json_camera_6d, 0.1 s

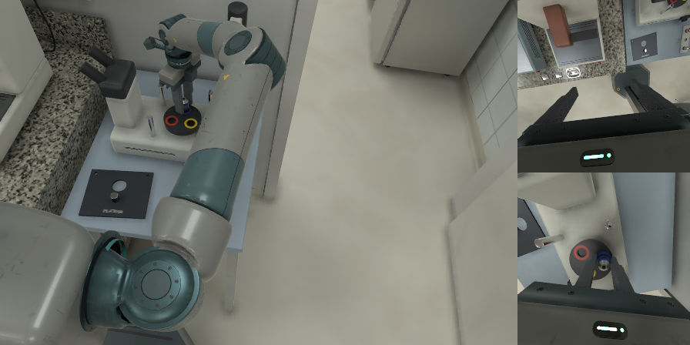R -223 -202 1209, -8 55 83, 49 -70 52, 34. L -680 -209 702, -8 55 83, 99 16 -1, 128. Base. Camera 1032, 8 -55 -83
{"right": {"position": [-0.223, -0.202, 1.209], "rotation": [-0.870, -0.446, 0.210, 0.486, -0.704, 0.517], "gripper": 0.034}, "left": {"position": [-0.680, -0.209, 0.702], "rotation": [0.137, -0.818, 0.558, 0.987, 0.157, -0.012], "gripper": 0.128}, "base": [0.000, 0.000, 0.000]}

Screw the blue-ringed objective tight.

{"right": {"position": [-0.223, -0.203, 1.209], "rotation": [-0.995, 0.004, -0.099, -0.058, -0.832, 0.552], "gripper": 0.039}, "left": {"position": [-0.681, -0.209, 0.702], "rotation": [0.137, -0.819, 0.558, 0.987, 0.158, -0.011], "gripper": 0.128}, "base": [0.000, 0.000, 0.000]}
